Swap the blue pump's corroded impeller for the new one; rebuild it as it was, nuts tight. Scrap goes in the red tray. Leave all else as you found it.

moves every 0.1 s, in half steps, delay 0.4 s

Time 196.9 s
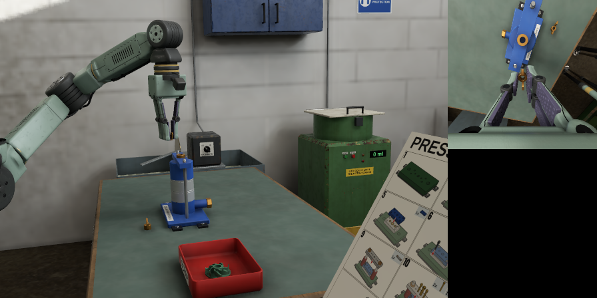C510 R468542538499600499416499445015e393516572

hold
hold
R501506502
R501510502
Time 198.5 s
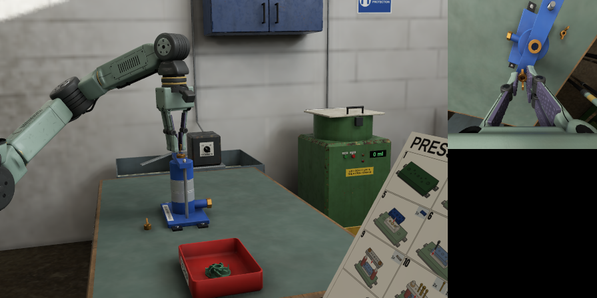C510 R470548538500600500417500444015e393518574

R500502500501610502500
R500502500501612502500
R500502500501610502500e507512502
R500502500500604500500e501504502
R500500500500564500500
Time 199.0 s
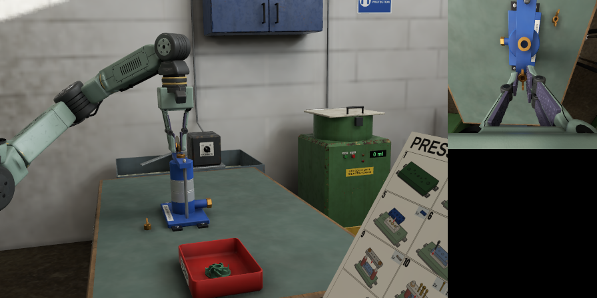C510 R470548538500600500400500493015e396524575

R500496500
R500496500500504500500
hold
hold
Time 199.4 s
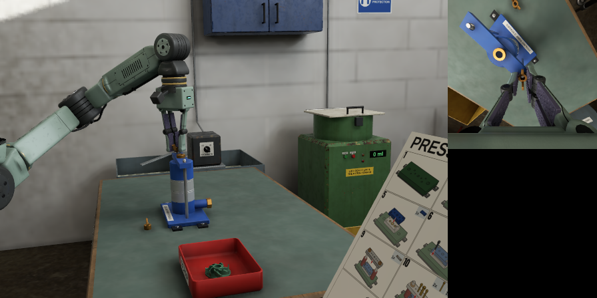C510 R470548538500600500419500558015e398526576

R498498501500500500511
R498498501500500500529
R497492503
R492488502501498502500
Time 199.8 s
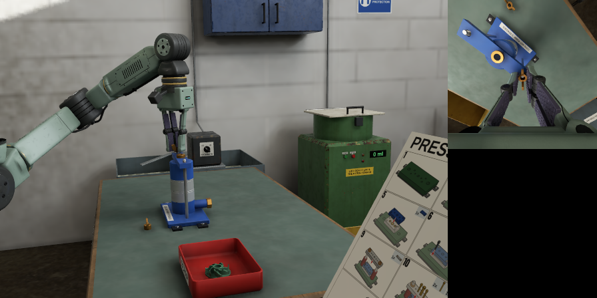C510 R470548538500600500420500559015e398526576

R477490490501490502500
R461498479500484500500
R455500487500480500500
R455500503500480500500
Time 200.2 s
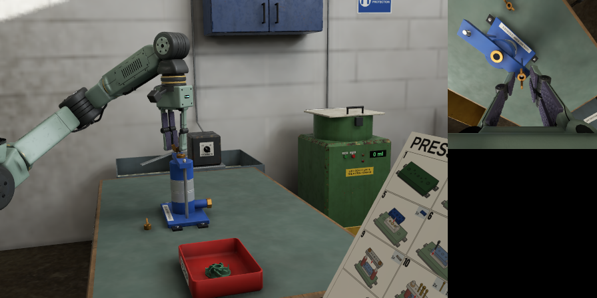C510 R469547538500600500419499559037e398526576

R464500522500480500500
R476500535498480501500
R495500543499478502500
R513502540501478502500
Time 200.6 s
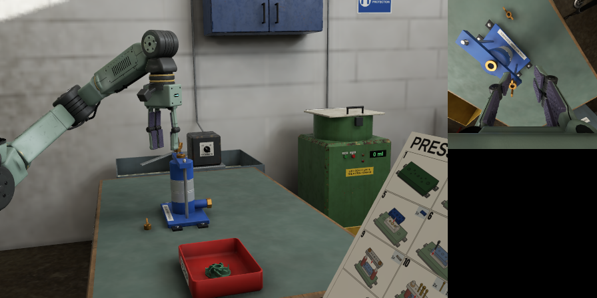C510 R461546536500600501412500548044e391524578

R529502532502478499500
R539500517500480500500
R542500493500480500500
R537502476502480499500
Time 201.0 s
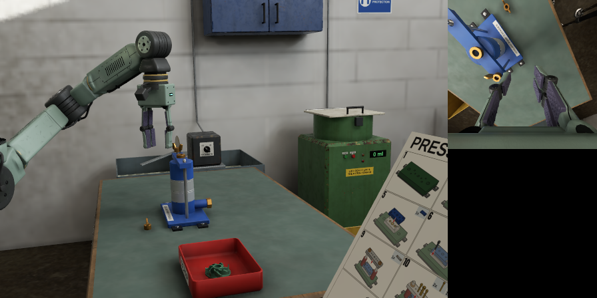C510 R459546544499600500406499533044e386524580

R527502462502480499500
R514500451499480498500
R495500448499480498500
R477500452500480500500
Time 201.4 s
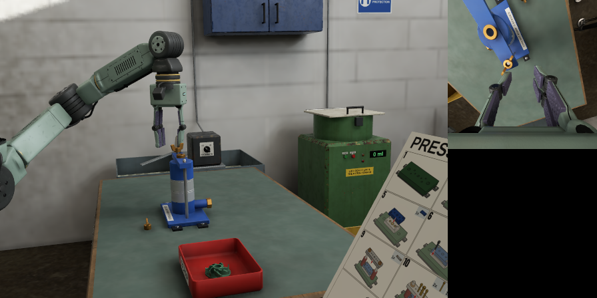C510 R467547544499600500402499518043e392522577

R464500466500480500500e475482500
R459500484500480500500e463484508
R458498505498480501500
R464500522498480501500
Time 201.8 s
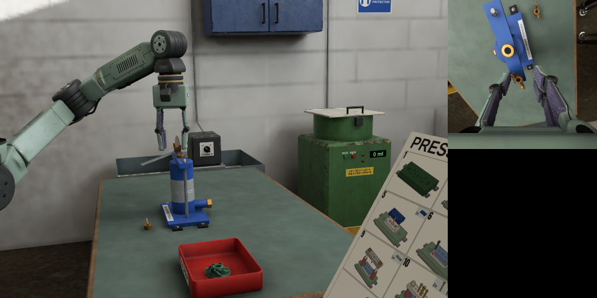C510 R466547534499600501400499503044e394519574

R479500537500478500500
R495500543500478500500
R513500542501478502500
R530500529500480500500
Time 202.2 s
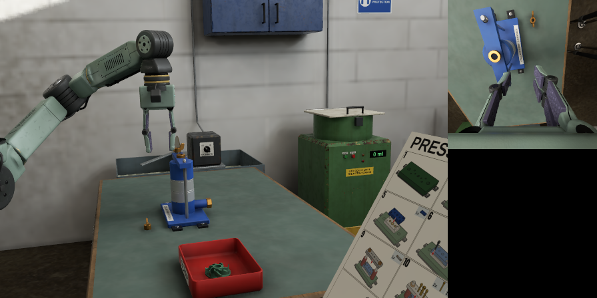C510 R458547534500600500401500488044e385517576

R542502512500480500500
R547502496502480499500
R541500477502480499500e543498481
R533500460500480500500e545508484
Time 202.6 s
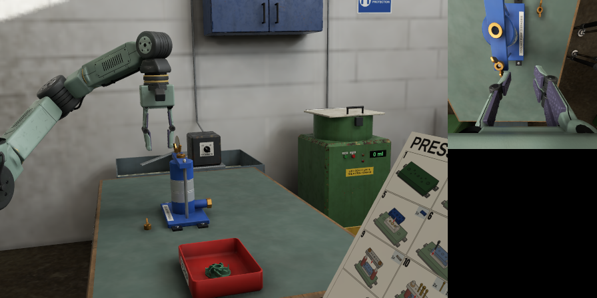C510 R460547541500600500404500472043e383517577

R516502450499480498500e531502486
R501502448499480498500e515494488
R482500455500480500500e504502499
R469500467500480500500e498512509
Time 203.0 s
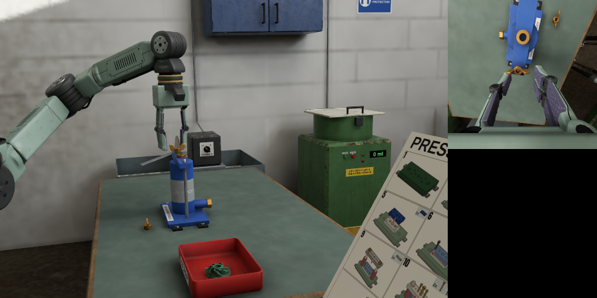C510 R469547538499600500409499458044e392517573

R460500488500480500500e481510515
R458498507500480500500
R465498526500480500500
R477500537500478500500
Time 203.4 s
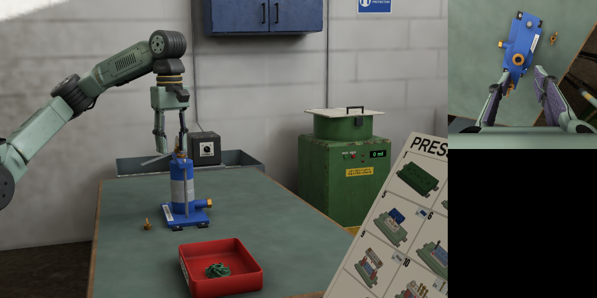C510 R466547528499600500417500445044e394517573

R495502543500478500500
R514500540500480500500
R534500528501480502500
R545502513501480502500
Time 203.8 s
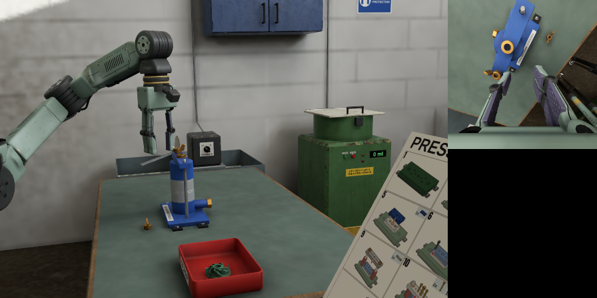C510 R459547532500600501426501432044e386518576

R550502495500478500500
R546500480499480498500
R536500464501480498500e540498479
R523502455501480498500e540510486
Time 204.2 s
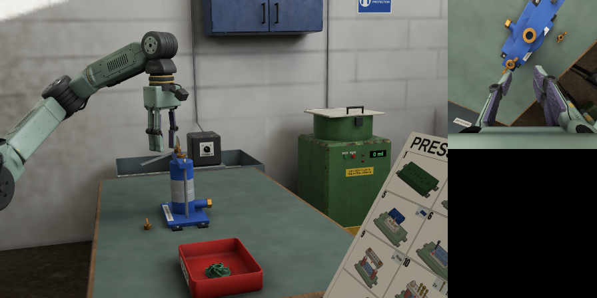C510 R465547538499600500438500422043e389517575

R502502452499480498500e523506492
R483500459500480500500e501496498
R468500473500480500500e489500507
R460500488500480500500e484514519
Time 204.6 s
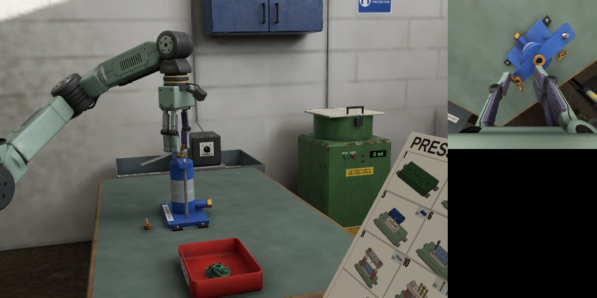C510 R472548532499600501451500413044e397517570

R461500508500480500500e473514524
R465500524498480501500
R480500536498478501500
R497500542500478500500
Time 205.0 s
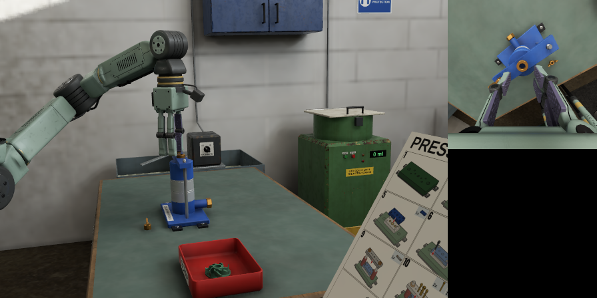C510 R467548526500600501464501407044e396518572

R519500541501480502500
R534500535501480502500
R548502517502480499500
R552502501502480499500
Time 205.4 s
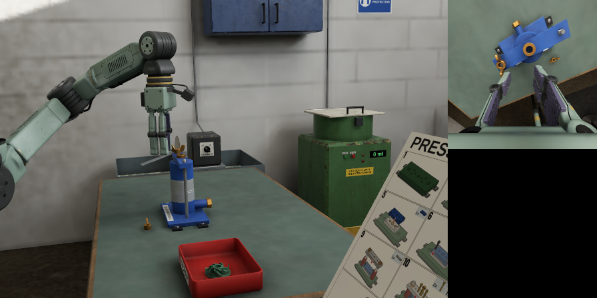C510 R462548532500600500479500402043e390518575

R547500484500480500500
R535500474499480498496
R503504495501488498500
R475508525501498498486
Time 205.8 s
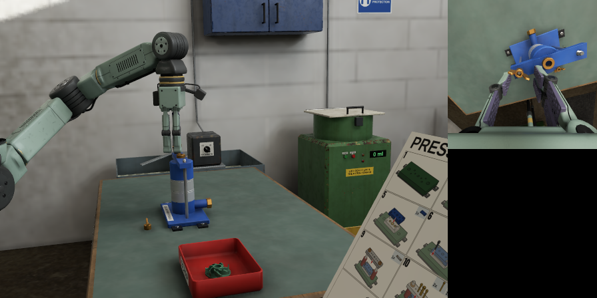C510 R471548536499600500495500400044e395517572

R467510531500500500500
R475510517
R488506503
hold
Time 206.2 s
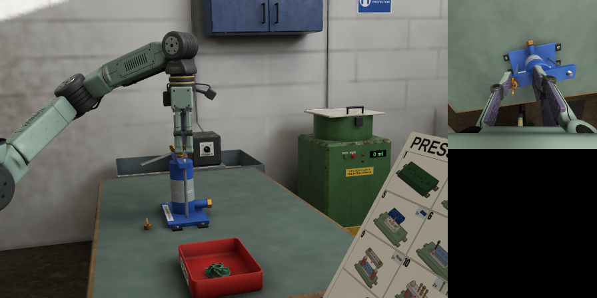C510 R473548536500600501504501400035e396517571

hold
hold
R500500500500500500470
hold
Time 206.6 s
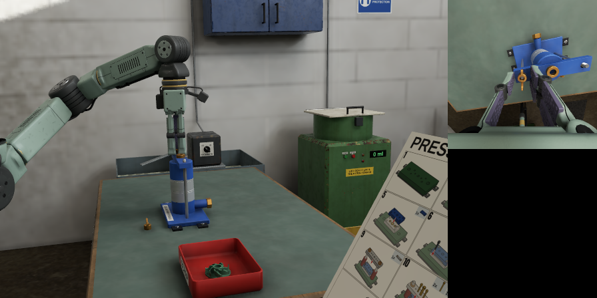C510 R470550538500600500504500400030e392518574

hold
hold
hold
hold
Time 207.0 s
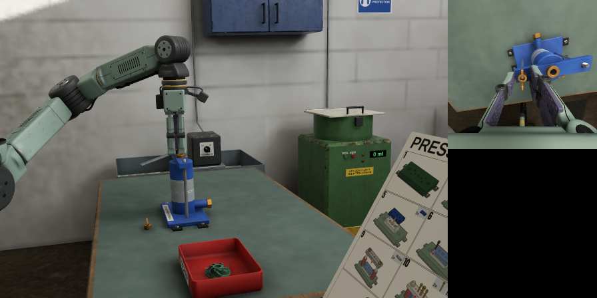C510 R470550538500600500504500400023e392518574

hold
hold
R499500498500508500500
R499498498500546500500
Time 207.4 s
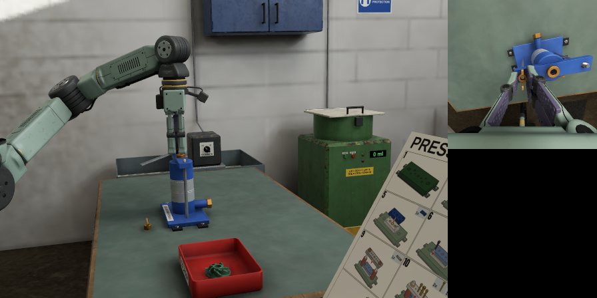C510 R470550538500600500504500400015e392518574

R499498498500586500500
R499498498500606500500
R499498498498610501500
R499498498498610501500e517530508
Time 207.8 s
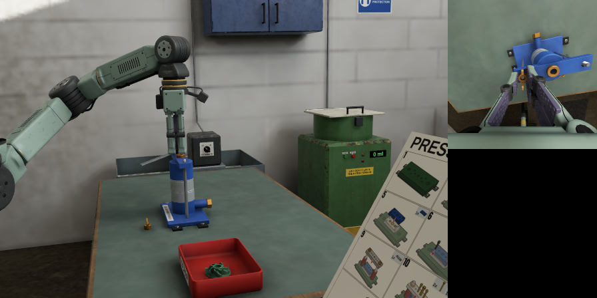C510 R470550538500600500490500400015e393519574

R499498498498602501500e506506500
R499498498500564500500
hold
hold
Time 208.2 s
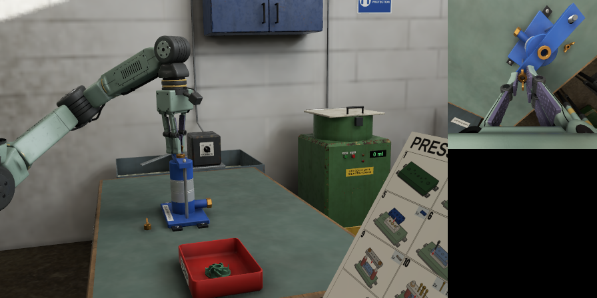C510 R470550538500600500423500437015e397526576

hold
R498498499498502501519
hold
hold
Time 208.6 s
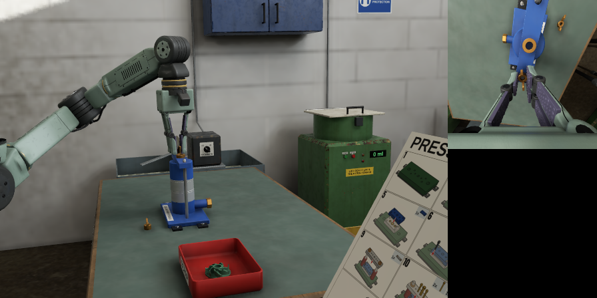C510 R470550538500600501408501460015e397526576

hold
hold
hold
R500484500
R499456496
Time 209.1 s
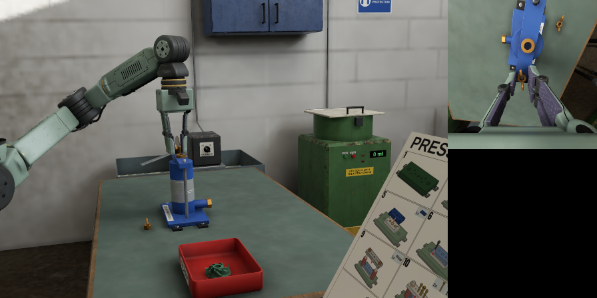C510 R470550538500600500408500461030e397526576

R488450470502504499500
R472468431502508499500
R461488405501512502500
R456496396501512502500
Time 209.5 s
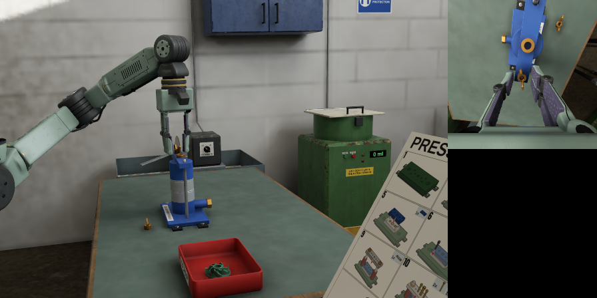C510 R470547538500600500408500461034e397524575

R456508396498512501500
R458526401498514501500
R467552420498512501500
R477582442
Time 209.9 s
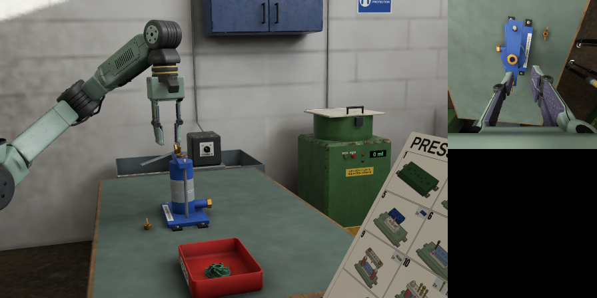C510 R464541523500600501406500467034e399519571

R486602469
R495610489e504538522
R497600497e501538520
R498578501
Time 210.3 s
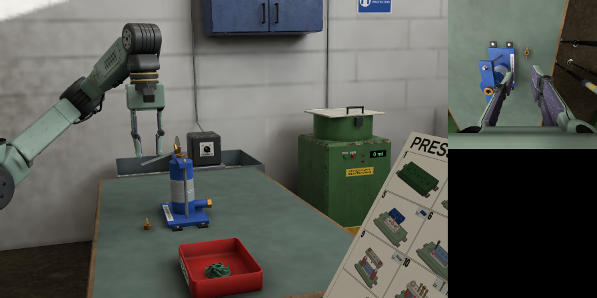C510 R455549504500600501403501475034e403521570

R501550502
R500520500
R500504500
hold
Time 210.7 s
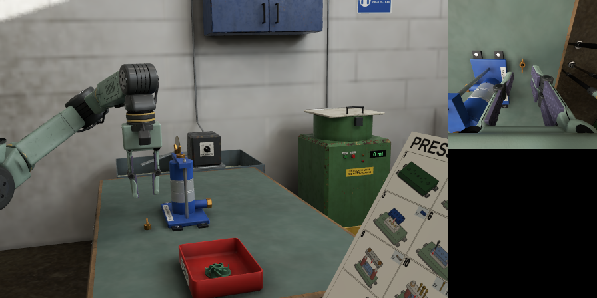C510 R454571501500600500403500475034e404529574

hold
R500518500
R500534500
R500544500
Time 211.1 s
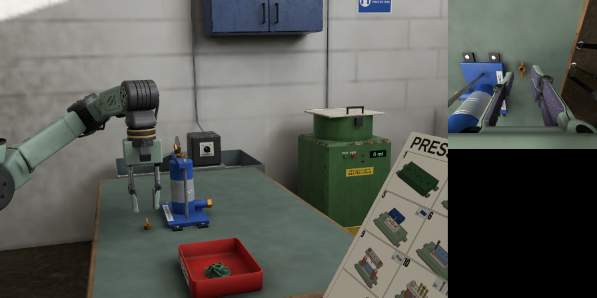C510 R454575501500600500403500475034e404530574

R500542500
R500536500
R500524500
R500512500
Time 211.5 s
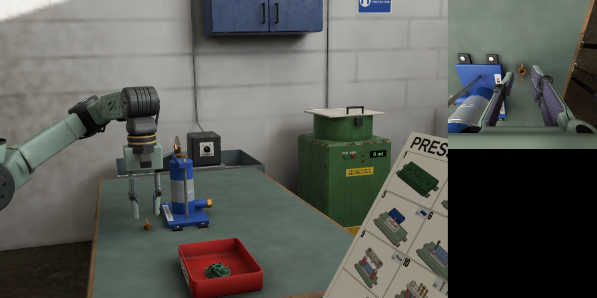C510 R454581501500600500403500475034e404533575

R500504500
hold
R500500500500500500466
hold
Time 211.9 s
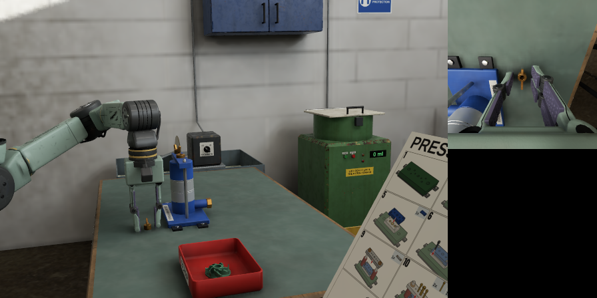C510 R454587501500600500403500475034e404535576

hold
hold
hold
hold
hold
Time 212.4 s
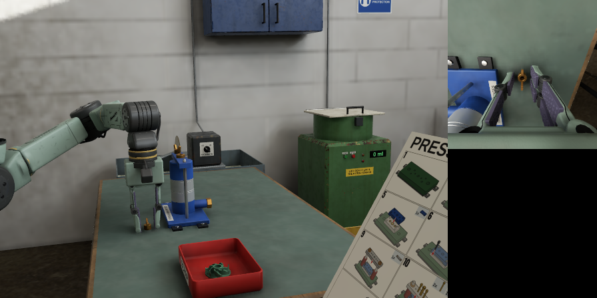C510 R454587501500600500403500475024e404535576

hold
hold
hold
R500476500
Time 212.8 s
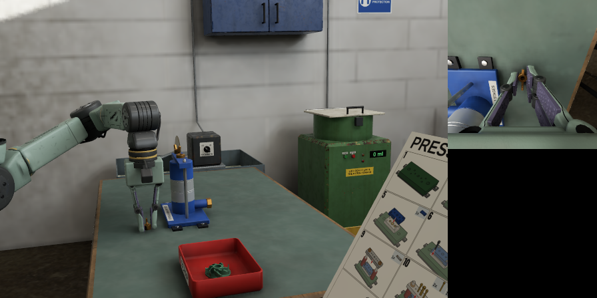C510 R454587501500600500403500475015e404535576

R500448500
R500420500
R500408500
R500402500
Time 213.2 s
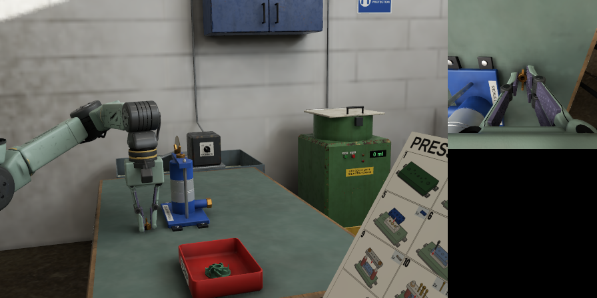C510 R454587501500600500403500475015e404534576

R502400499
R502400499
R507402502
R523418509502494499500
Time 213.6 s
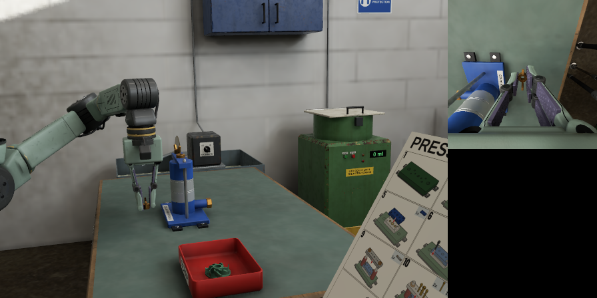C510 R454569501500600500403500475015e403526573

R541436516500484500500
R560462524500474500500
R572484529502468499500
R576498532502466499500
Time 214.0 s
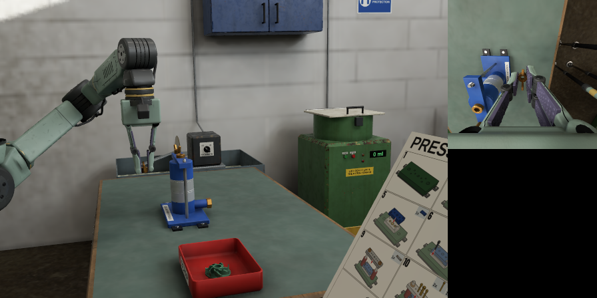C510 R455548502500600500403500475015e403518567

R572508529501470498500
R546526519501482498500
R522540507
R506530500
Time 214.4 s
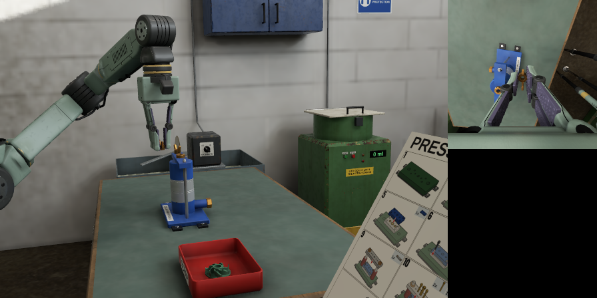C510 R469541507499600500410499456015e408515561

hold
hold
hold
R500502500
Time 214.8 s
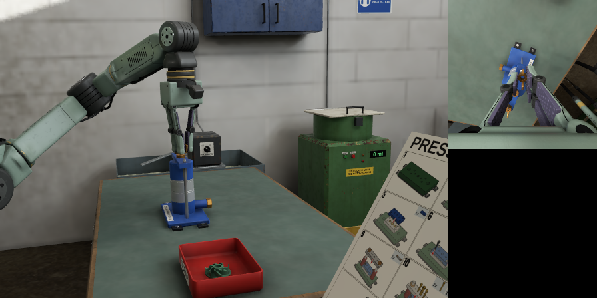C510 R477546510499600501416500446015e410517561

R500506500
R501510502
R501512502
R500510500
R500506500
